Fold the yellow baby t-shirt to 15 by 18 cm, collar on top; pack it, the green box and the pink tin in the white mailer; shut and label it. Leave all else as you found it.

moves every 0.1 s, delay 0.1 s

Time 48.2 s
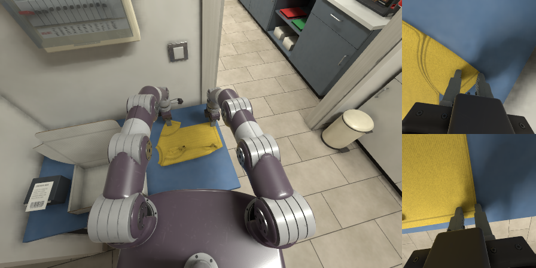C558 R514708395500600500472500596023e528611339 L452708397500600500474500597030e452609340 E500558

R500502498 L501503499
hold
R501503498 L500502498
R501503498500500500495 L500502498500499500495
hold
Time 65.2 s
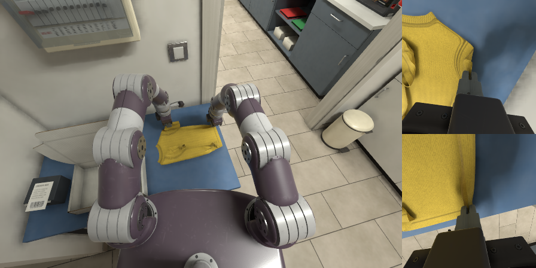C558 R516704390495598517473483595004e529594336 L456695382501600508474493596004e454583334 E500558

R502496494505500501500 L505492481502500500500
R502497494505500501500 L505494480502500500500
R502497494505500501500 L506495480502500499500
R501498494506500501500 L506496479502500499500
R501497495506500501500 L505497479502500500500
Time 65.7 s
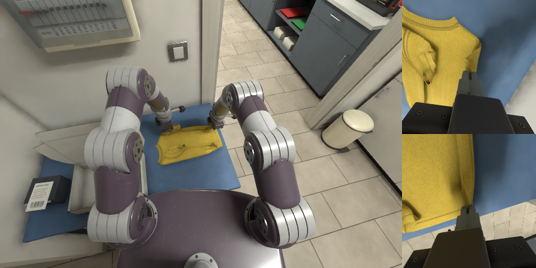C558 R516703387493596527473472592003e530588334 L459691371502599513474488596004e456573328 E500558

R501498494505500502500 L505498479502500500500
R502499494505500502500e503502490 L506500479e502497498
R502499495505500501500 L506502480502500499500
R502499494505500501500 L506503481
R502499494505500501500 L505503482502500499500
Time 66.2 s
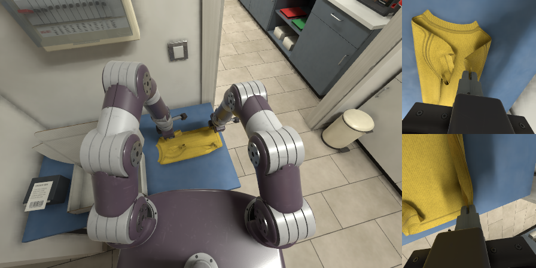C558 R517701385491593537474462589003e530586330 L462690360503599517474485595004e458568325 E500558

R501500494505500502500 L505505482502500499500
R501500495505500502500 L505506483502500499500
R501501495505500501500 L504508483502500500500
R501502495505500501500 L504510484502500500500
R501501496506500501500 L504511486502500499500
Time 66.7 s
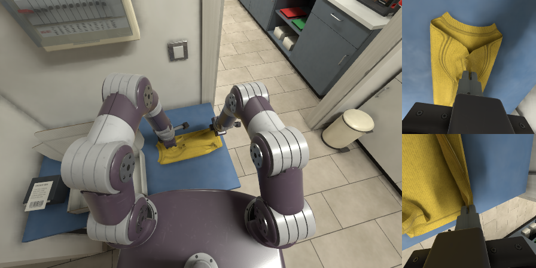C558 R518702382489589545475454585003e531587329 L464694351503598520474481595004e460573315 E500558

R501502496506500501500 L503511487502500499500
R501502497505500501500 L502512487502500500500
R504503497505501500500 L502514489502500500500
R502502497505500501500 L502514492502500499500
R499501497 L501508494
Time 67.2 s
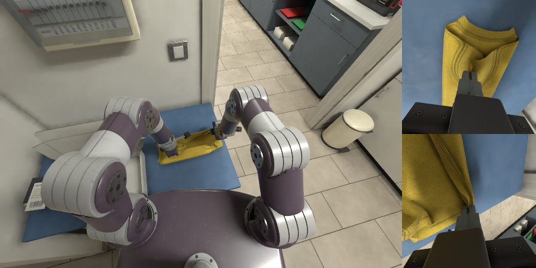C558 R519704381487583554477445580003e531589329 L466701346504597524474478594004e459582305 E500558

R498500499501500501500 L500502497501500500500
hold
R500499499
hold
hold
hold
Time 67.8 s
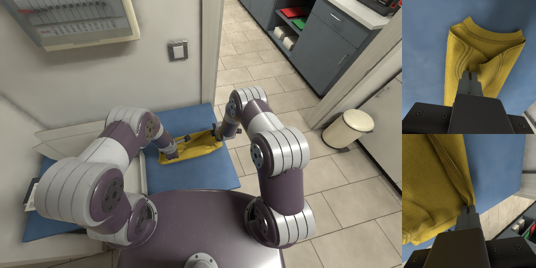C558 R518704380486582555477443579003e531590329 L466703345504597525473477594004e459583304 E500558

hold
hold
R500500500
L500500500
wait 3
R501500498 L500501498
R501501497 L500502498
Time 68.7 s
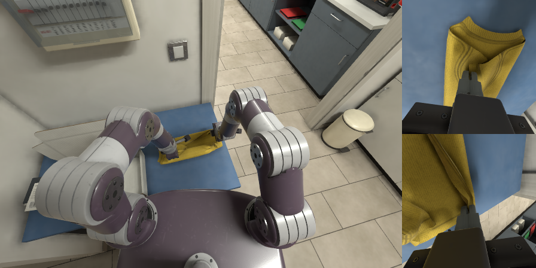C558 R518704380486582555477443579003e531590329 L466703345504597525473477594004e459583304 E500558

R501501496 L501502498
R501501496500500500510 L501502498500500500508
R501499495500500500509 L501501496
R501500493500500500505 L501499495500500500516
R501498494 L501497495
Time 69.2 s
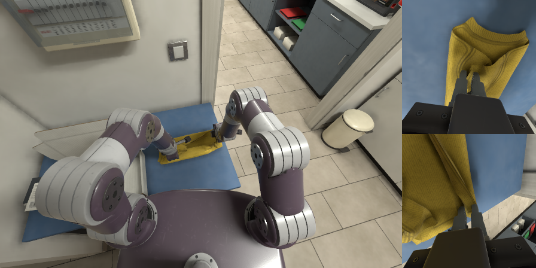C558 R519704379486582555477443579013e531590329 L466704344504597525473477594020e460584303 E500558

R502498493499500500505 L501497495500500500506
R502497495 L501496495
R501495495 L501495496
R502490493 L501493496
R502485491500500500503 L501490495
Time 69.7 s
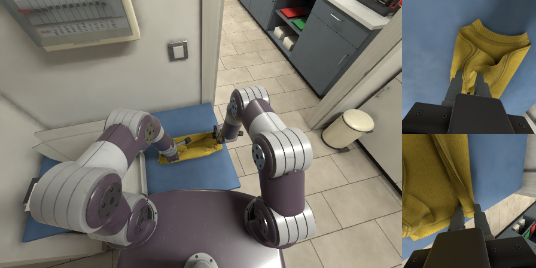C558 R519702376486582555477443579022e532586327 L467702342504597525473477594026e460581302 E500558

R502481490499500499500 L502486495
R502479489497500499505 L501483495499500500505
R501477490492500498500 L499478496497500501500
R499476492487500497505 L497476497494500501507
R496478493485500497500 L494477499492500501500
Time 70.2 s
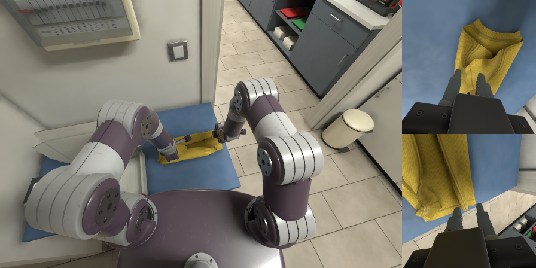C558 R520691371488587548476451584035e532573322 L467693340503597523474479594036e461569305 E500558

R495482494486500497500 L491480500492500501500
R496487495490500497500 L492486499494500501500
R497494497495499499500 L496495498497500501500
Re496495512
Re496495512
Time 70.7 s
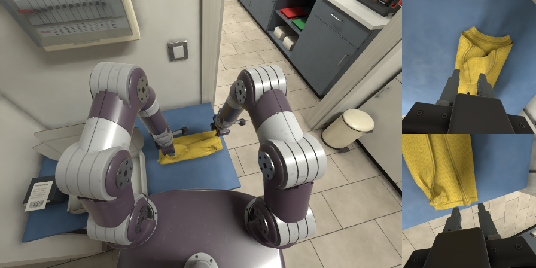C558 R519685368492594532474467591035e532567321 L464685340502599513474488596036e460561314 E500558

R500498499500500499504 L499498499500500500503
R499497499498500499500 L497495500499500500500
R497497498496501499500 L495494501497500501500
R494497497495500499500 L495492503497500501500
R495497497496500499500 L495493502497500501500
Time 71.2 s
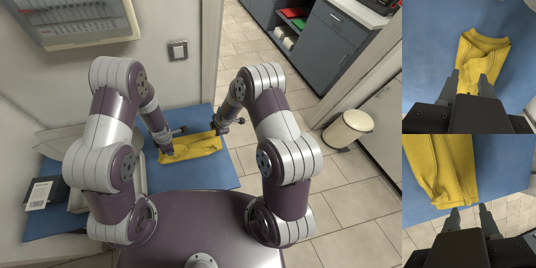C558 R518684369492595529473470592039e531566322 L463684340502599511474490596039e459559317 E500558

R498496497496501498500 L495495499497500501500
R498497497495500498500 L493494499497500501500
R497498497496500499500 L493494500498500501500
hold
R500499499
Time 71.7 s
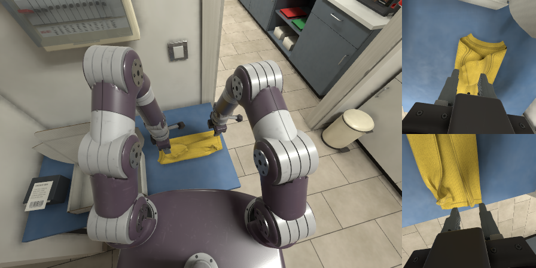C558 R516683367495598521473479594039e529566322 L460681341501600505474495596039e457556319 E500558

hold
hold
R500499499 L500499499
hold
Re496494511 Le500500499
R500499498
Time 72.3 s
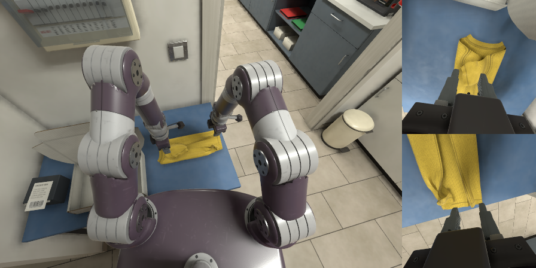C558 R516683367495598520473479594039e529566322 L460681341501600505474495597039e457556319 E500558

R500500498
hold
hold
hold
B498495505
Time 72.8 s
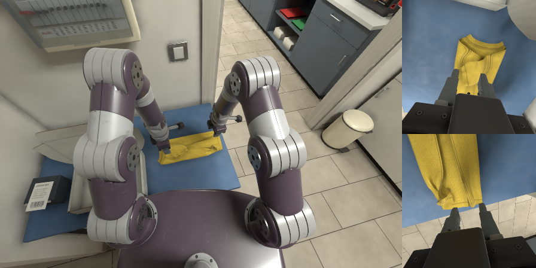C558 R516684367495598520473479594039e528565325 L460682341501600505474495597039e457557319 E500558

B493486515
B489477525
B485468534
B481459543
B478452551
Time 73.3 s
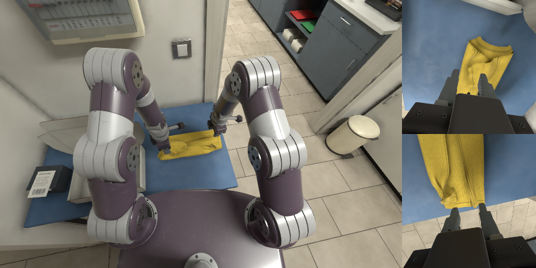C558 R517684366495598520473479594039e530565324 L460682341501600505474495597039e459557318 E500558

B476447556
B475443561
B474441564
B473439565
B474440563
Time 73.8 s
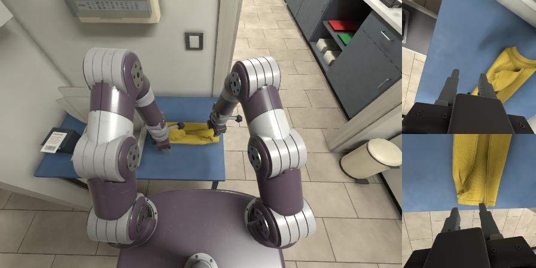C558 R516684367495598520473479594039e530565324 L460682341501600505474495597039e459557316 E500558

B475442561
B476447557
B478452551
B482459544
B485467535
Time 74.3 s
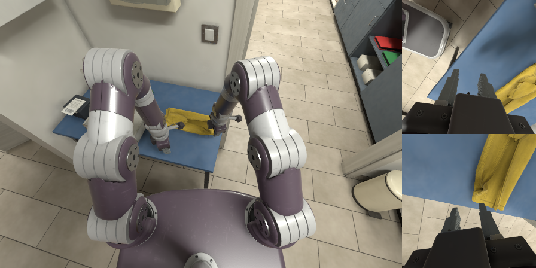C558 R516684367495598521473479594039e529565325 L459681342501600506474495597039e458557318 E500558

B489476526
B493485516
B497494507
B500496505
B503491510
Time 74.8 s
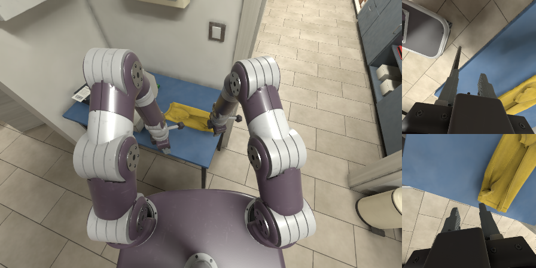C558 R515684367494598521473479594039e527565325 L459681342501600506474495597039e456557319 E500558

B505484518
B507477526
B508470532
B510464539
B512459546
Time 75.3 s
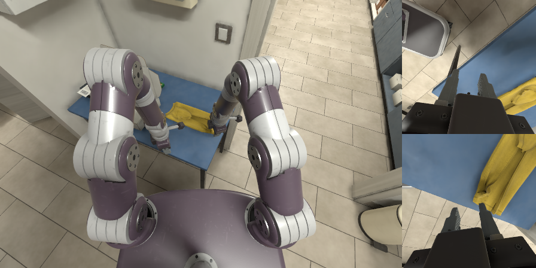C558 R517684367495598521473479594039e529565325 L460682341501600505474495597039e458557319 E500558

B514454552
B515449556
B517445561
B519442565
B520438570
